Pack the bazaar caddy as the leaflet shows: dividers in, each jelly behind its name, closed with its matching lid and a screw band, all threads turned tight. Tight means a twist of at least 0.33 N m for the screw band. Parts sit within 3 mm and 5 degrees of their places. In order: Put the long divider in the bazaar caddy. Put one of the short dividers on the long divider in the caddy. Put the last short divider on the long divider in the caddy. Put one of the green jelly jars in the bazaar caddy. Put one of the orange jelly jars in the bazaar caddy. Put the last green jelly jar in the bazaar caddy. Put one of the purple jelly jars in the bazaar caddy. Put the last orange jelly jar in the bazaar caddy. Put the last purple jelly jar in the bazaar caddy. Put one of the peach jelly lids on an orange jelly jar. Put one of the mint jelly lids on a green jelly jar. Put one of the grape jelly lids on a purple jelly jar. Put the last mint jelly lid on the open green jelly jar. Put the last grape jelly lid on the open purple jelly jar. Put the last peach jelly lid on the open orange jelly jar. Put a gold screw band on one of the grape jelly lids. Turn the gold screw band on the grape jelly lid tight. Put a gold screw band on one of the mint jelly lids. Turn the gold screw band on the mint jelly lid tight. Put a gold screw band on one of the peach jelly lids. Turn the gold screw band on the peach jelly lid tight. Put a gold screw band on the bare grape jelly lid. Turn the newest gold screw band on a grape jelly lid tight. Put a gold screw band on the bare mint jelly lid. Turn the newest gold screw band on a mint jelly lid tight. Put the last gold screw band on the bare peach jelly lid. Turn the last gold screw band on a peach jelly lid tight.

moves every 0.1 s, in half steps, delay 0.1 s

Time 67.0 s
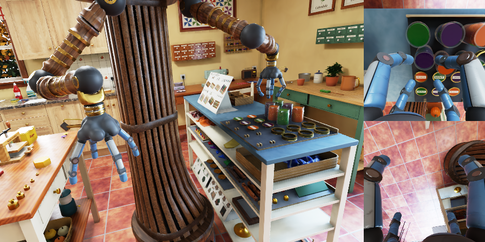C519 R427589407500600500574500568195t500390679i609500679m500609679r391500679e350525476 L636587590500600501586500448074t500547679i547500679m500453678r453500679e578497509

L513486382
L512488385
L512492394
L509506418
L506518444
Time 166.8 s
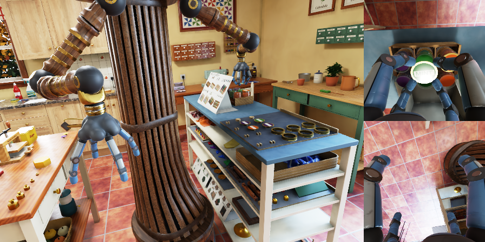C519 R428589407500600500574500568195t500390679i609500679m500609679r391500679e351525476 L621587718500600500584500445063t500541678i541500678m500458678r459500678e609503616

hold
L496496497
hold
Lt500499500
hold
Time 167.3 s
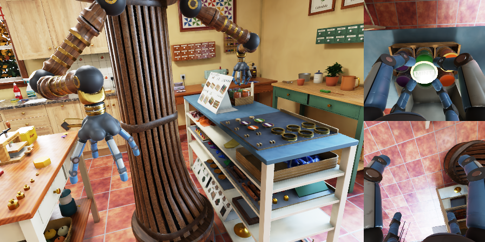C519 R428589407500600500574500568195t500390679i609500679m500609679r391500679e350525476 L621587718500600500584500445063t500541678i541500678m500458678r459500678e609503615

hold
L496506500i498499500
L496516500
L496528500
L498538501i497500499
L498538501500500500500e492508506
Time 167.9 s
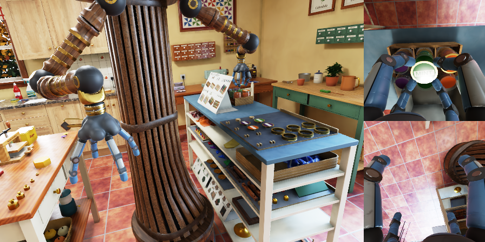C519 R428589407500600500574500568195t500390679i609500679m500609679r391500679e350525476 L621591718500600500584500445063t500541679i541500679m500458678r459500678e608505616

L498532501
L498522501m500502499
L497514499
L497506499i498501499
L496504500
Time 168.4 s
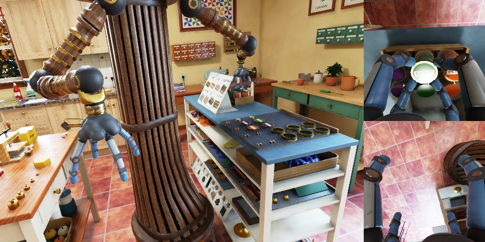C519 R428589407500600500574500568195t500390679i609500679m500609679r391500679e350525476 L621599718500600500584500445062t500541679i541500679m500459678r459500678e606507617

L496502500
hold
hold
Li499500500m500501500r501500500
Lt500499500i500499500m500500501r500500501
Lt500501500i501500500m500499500r499500500
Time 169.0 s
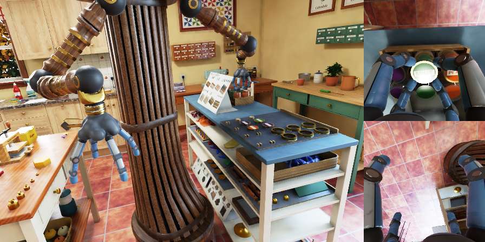C519 R428589407500600500574500568195t500390679i609500679m500609679r391500679e350525476 L621600718500600500584500445063t500541679i541500678m500459678r459500678e606507617

Lt500502500i502500500m500498500r498500500
Lt500503500i502500500m500497500r497500500
Lt500503500i503500500m500497500r497500500
Lt500505500i505500500m500496500r495500500
Lm500496500
Lt500503500r496500500
Li502500500
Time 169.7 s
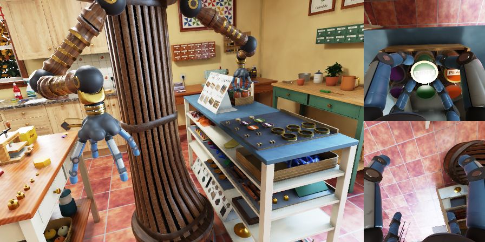C519 R428589407500600500574500568195t500390679i609500679m500609679r391500679e350525476 L621600718500600500584500445076t500548679i548500678m500452679r452500679e605508617

Lt500501500m500499500
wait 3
L497484499
L498470492
L504460471
L510460444
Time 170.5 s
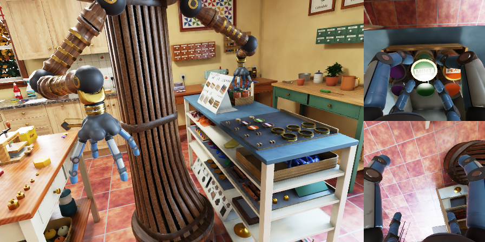C519 R428589407500600500574500568195t500390679i609500679m500609679r391500679e350525476 L621597717500600500584500445077t500549679i549500679m500452679r451500679e606507616

L517472416e520498414
L522486391498502501500e516502396
L524494381e506506386
L522498378e498506383
L515500377e492506384
